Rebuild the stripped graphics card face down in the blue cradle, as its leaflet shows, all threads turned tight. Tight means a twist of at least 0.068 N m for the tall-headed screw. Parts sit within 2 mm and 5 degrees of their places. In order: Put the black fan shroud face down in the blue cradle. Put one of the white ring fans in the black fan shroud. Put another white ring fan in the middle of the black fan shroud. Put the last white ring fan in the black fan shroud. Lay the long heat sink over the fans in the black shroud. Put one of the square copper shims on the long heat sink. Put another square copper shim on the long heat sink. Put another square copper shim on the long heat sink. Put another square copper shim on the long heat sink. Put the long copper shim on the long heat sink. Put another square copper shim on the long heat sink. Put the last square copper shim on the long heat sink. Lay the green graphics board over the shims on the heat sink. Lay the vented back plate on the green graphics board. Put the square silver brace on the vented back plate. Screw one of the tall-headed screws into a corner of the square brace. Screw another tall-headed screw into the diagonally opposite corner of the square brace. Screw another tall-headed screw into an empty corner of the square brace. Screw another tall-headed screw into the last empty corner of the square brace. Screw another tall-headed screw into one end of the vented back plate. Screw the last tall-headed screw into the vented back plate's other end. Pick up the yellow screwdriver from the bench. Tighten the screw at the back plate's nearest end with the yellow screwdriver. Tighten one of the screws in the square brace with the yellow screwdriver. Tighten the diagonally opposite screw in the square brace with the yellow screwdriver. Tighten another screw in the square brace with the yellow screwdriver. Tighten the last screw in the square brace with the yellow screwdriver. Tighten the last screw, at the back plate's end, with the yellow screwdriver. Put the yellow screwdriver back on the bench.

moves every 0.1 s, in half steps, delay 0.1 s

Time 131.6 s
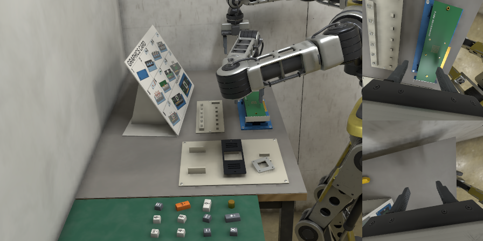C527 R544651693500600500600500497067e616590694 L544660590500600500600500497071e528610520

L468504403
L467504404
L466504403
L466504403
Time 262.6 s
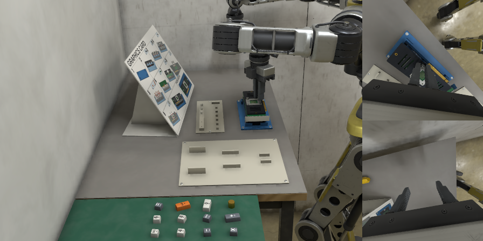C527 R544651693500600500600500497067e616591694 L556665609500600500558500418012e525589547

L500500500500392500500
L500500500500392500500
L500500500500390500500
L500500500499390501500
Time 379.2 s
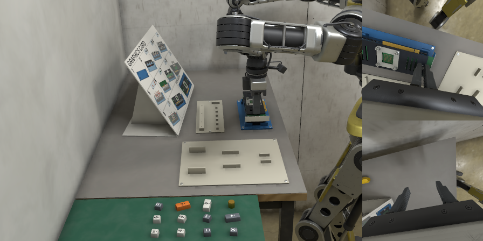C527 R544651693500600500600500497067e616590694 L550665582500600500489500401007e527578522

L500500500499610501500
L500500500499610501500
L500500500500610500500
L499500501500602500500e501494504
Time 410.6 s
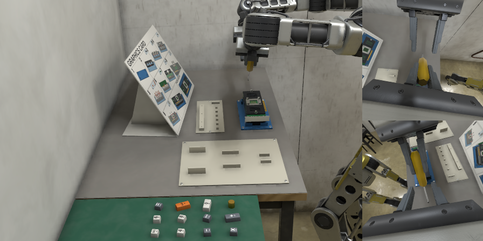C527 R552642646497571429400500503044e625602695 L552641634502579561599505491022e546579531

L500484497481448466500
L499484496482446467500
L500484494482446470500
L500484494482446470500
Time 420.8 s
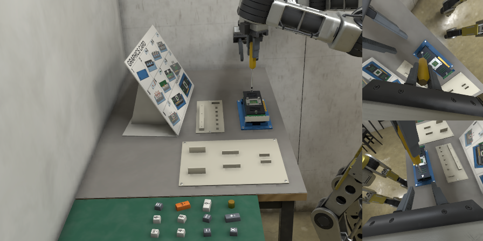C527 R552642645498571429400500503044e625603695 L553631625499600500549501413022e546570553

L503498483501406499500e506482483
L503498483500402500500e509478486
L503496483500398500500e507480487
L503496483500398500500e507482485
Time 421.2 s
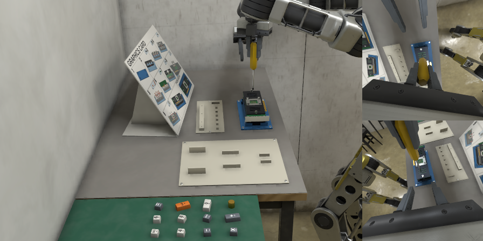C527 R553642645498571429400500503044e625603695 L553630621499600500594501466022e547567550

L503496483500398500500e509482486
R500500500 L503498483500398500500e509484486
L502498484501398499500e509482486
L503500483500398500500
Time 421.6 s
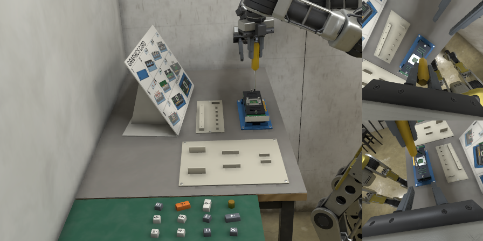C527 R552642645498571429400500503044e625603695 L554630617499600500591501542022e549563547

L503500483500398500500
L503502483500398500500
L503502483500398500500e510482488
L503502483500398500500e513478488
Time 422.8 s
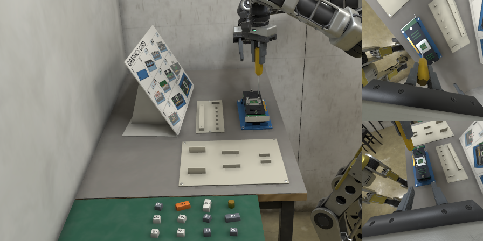C527 R552642645498571429400500503044e625603695 L556631609501600500434500575022e553556539

L500500500
L500498500500500500500
hold
hold
L500500500
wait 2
L503500500
hold
L501504501
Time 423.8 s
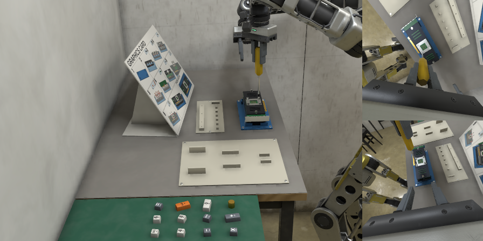C527 R552642645498571429400500503044e625603695 L556631609501600500433500575022e553556539

L500508500
L500510500
L500508500
L500506500
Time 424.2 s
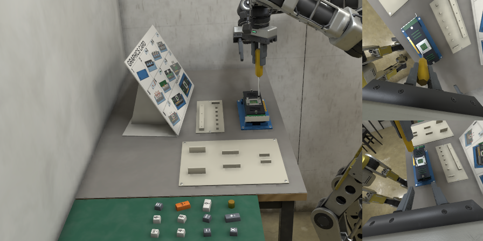C527 R552642645498571429400500503044e625603695 L556633609501600500434500575022e553556540

L500506500
hold
hold
L500506500500542500500
L499506501500582500500
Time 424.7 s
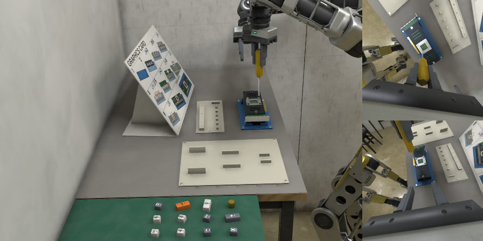C527 R553642645497571429400500503044e625603695 L556633609500600500436500577022e553556540

L499506501500598500500
L499506501500600500500e490518498
L499506501500602500500
L499506501500602500500
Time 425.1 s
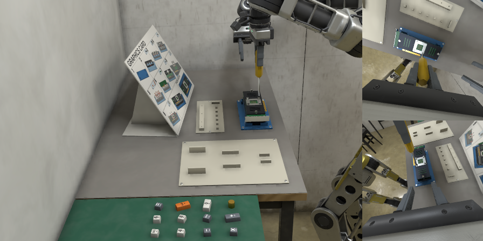C527 R553641645497571429400500503044e625603695 L556633609500600499503501600022e551560540

L500506500500602500500
L500506500501602501500e494514497
L500506500501602501500
L499506501500602500500
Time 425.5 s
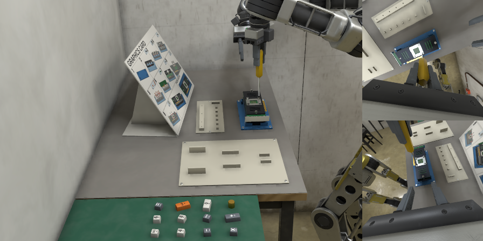C527 R553642645497571429400500503044e625603695 L556633609500600499570500571022e549564539

L499506501500604500500
L500506500501604501500e494514497
L500506500501602501500
L500506500500602500500
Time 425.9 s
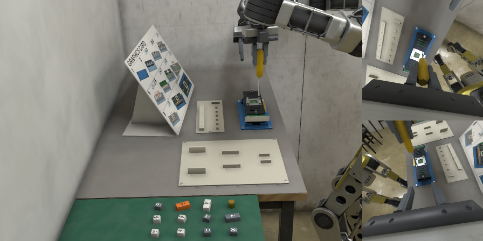C527 R553641645497571429400500503044e625602695 L556633609500600500600500504022e548567539

L500506500500604500500e496514496
L500506500501600499500
L500506500503578500500
L500506500501552501500
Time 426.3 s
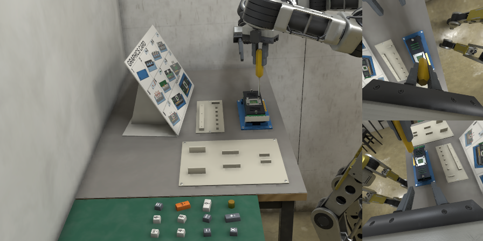C527 R553642645497571429400500503044e625603695 L557633609500600500578500438022e547570538

L500506500500528500500
hold
hold
L500506500501490499500
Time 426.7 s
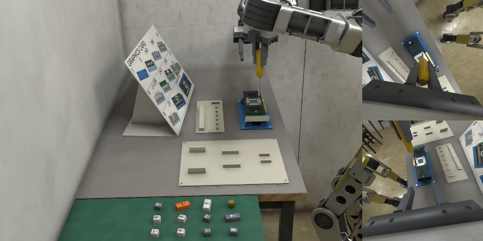C527 R553641645497571429400500503044e625603695 L557633609500600500568500426022e546571538

L500504500500478500500
L500502500500482500500
L500498500
L500492500
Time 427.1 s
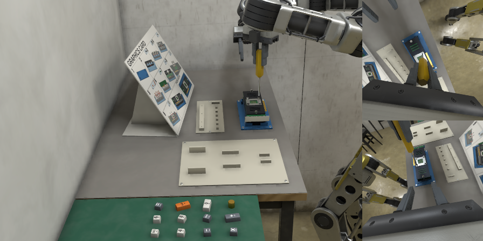C527 R553642645497571429400500503044e625603695 L557633609500600500575500434022e546570538

L500488500500498500500
L497490500500484500500e504488496
L494496497500466500500
L493498493500440500500
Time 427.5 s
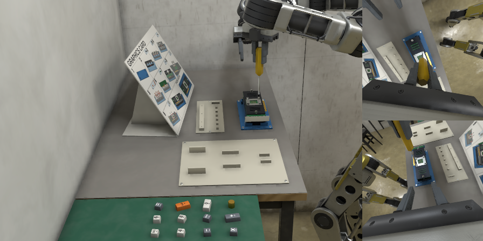C527 R553642645498571429400500503044e625603695 L556631609500600500581500441022e547569538

L490496490501416501500
L488496490501404501500e507486487
L486496488500400500500e507484490
L488496490500398500500e507488490
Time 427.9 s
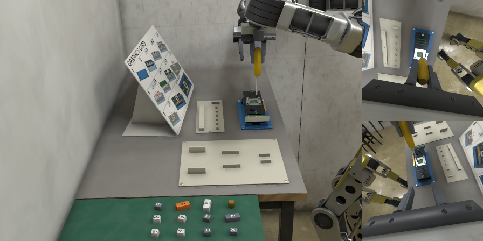C527 R552641645498571429400500503044e625602695 L554630607499600500600501500022e548567536

L489496488500396500500e507490490
L489498488500396500500e507490490
L486498488500398500500e507488490
L486500488500398500500e507490490
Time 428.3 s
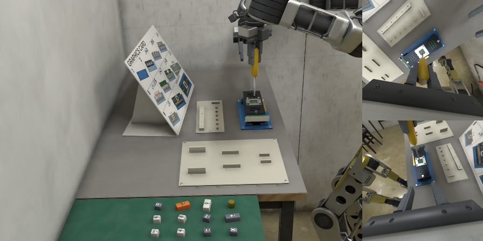C527 R552642645498571429400500503044e625603695 L552630605500600500577500563022e550565533

L489500488500398500500e507490490
L489502488500398500500e506492492
L488502490500396500500e506490492
L488502490500396500500e507488493
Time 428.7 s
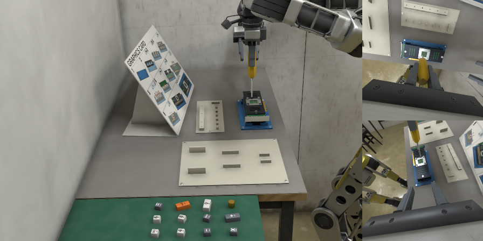C527 R553641645497571429400500503044e625602695 L549630602500600500502500600022e551563531

L488502490500400500500e504498490
L490502490500410500500e497514489
L492502491500426500500e499508490
L494502494500448500500
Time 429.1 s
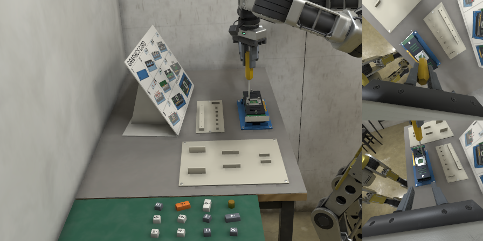C527 R552642645498571429400500503044e625603695 L546631600500600500436500577022e552563529

L497500497500468500500
L497500500500484500500
hold
L500500500
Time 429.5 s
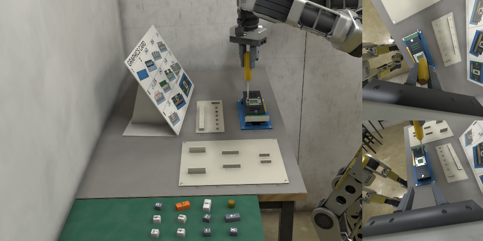C527 R552642645497571429400500503044e625602695 L545631599500600500421500561022e552563528

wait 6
L500502500
L500506500
L500510500
L500508500
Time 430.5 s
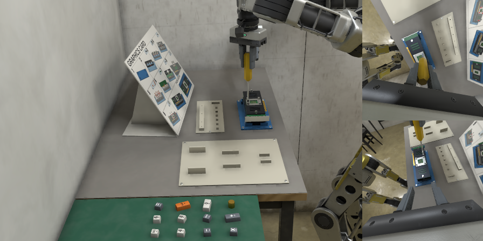C527 R552642645498571429400500503044e625602695 L545631599500600500421500561022e552563529

L500506500
L500506500
hold
hold
L500506500500542500500
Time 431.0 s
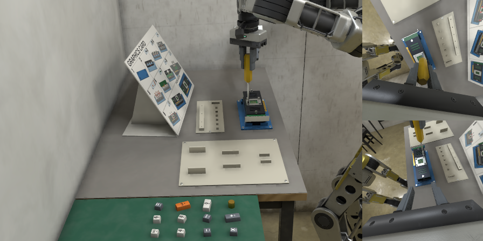C527 R553641645497571429400500503044e625602695 L545633599500600500421501561022e552563529

L499506501500584500500
L499506501500598500500
L499506501500600500500e496512498
L499506501501602501500
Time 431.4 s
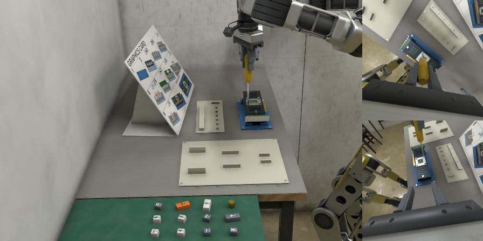C527 R553642645497571429400500503044e625602695 L545632599500600499467501594022e551566529

L499506501501602501500
L499506501500602500500e496510498
L499506501500598500500
L500506500501574501500
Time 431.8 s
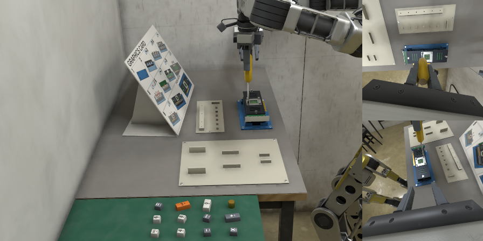C527 R553641645497571429400500503044e625603695 L545633600500600499532501595022e550568529

L500506500501550501500
L500506500501538501500
L499506501500536500500
L499506501500536500500
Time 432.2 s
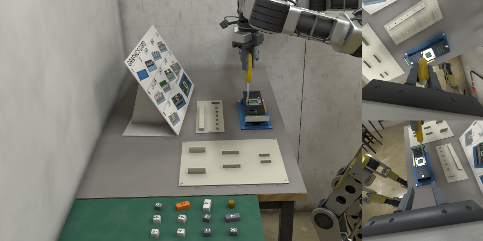C527 R553641645497571429400500503044e625603695 L546633600500600500570500572022e549569528

L500506500501536501500
L500506500501536501500e500502497
L499506501500536500500
L499506501500536500500
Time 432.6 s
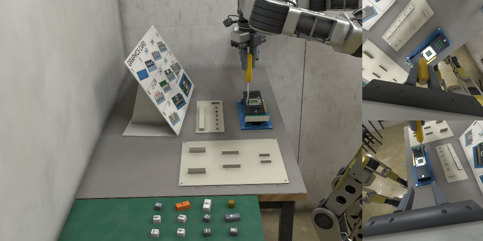C527 R553641645497571429400500503044e625602695 L546633600500600499586500552022e549570528

L500506500501536501500
L500506500501536501500
L500506500501536501500
L499506501500536500500
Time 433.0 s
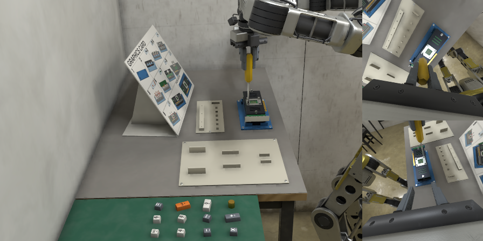C527 R553641645497571429400500503044e625602695 L546633600500600499596501529022e549571528

L499506501500536500500
L500506500500536500500e500500500
L500506500501536501500
L500506500501536501500
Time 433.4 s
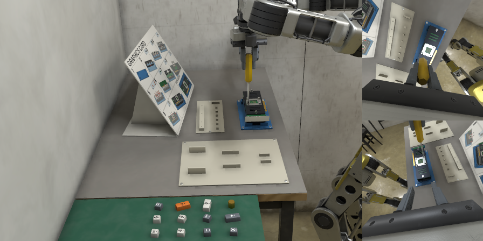C527 R553641645497571429400500503044e625602695 L546633600500600499600500505022e549571528

L500506500500536500500
L499500501500498500500
hold
hold
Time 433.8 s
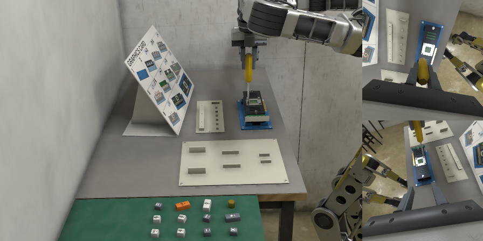C527 R552642645498571429400500503044e625602695 L546633600500600499600500496022e548572528

L500500500
hold
L500500500500502500500
L500500500500536500500
L501500499500580500500
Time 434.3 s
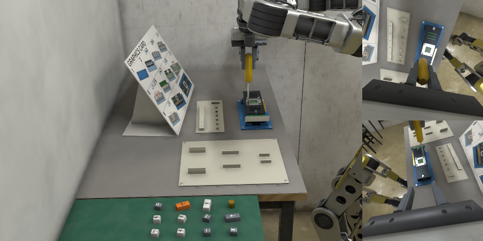C527 R552641645498571429400500503044e625602695 L546633600500600499600500492022e548572528

L501500499500582500500e500502500
L500500500500556500500
L500500500500530500500
L500500500500514500500
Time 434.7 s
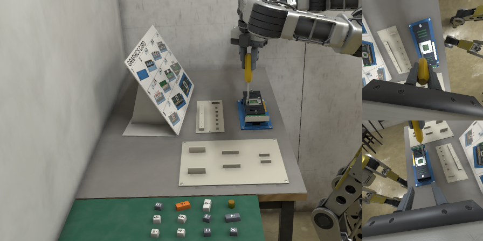C527 R553641645497571429400500503044e625602695 L546633600500600500585500447022e548572528

L500500500500500500500
hold
hold
hold
L500500500500498500500
